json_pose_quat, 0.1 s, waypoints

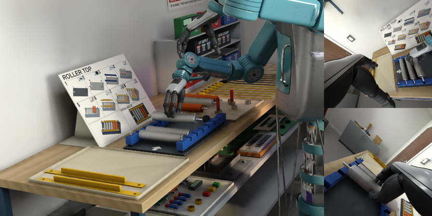R 507 -72 92, 14 25 -96, 47 83 29, 26, tips 16 26 124, 22 67 125, 5 68 125. L 412 89 336, 0 0 -100, -100 0 0, 96, tips 15 12 123, 21 -106 124, 4 -106 125. Base. Camera 516 1801 623, 2 -97 -26, -100 0 -8
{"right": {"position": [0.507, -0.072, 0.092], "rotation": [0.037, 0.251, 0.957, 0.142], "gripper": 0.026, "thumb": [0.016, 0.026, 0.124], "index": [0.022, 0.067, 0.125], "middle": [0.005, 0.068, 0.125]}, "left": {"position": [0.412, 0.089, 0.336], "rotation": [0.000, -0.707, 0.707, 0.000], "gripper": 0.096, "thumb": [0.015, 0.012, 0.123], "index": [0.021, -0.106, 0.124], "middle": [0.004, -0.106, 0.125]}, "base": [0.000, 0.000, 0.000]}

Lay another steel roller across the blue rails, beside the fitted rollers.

{"right": {"position": [0.507, -0.071, 0.081], "rotation": [0.038, 0.251, 0.956, 0.144], "gripper": 0.012, "thumb": [0.019, 0.051, 0.116], "index": [0.021, 0.051, 0.120], "middle": [0.005, 0.060, 0.122]}}
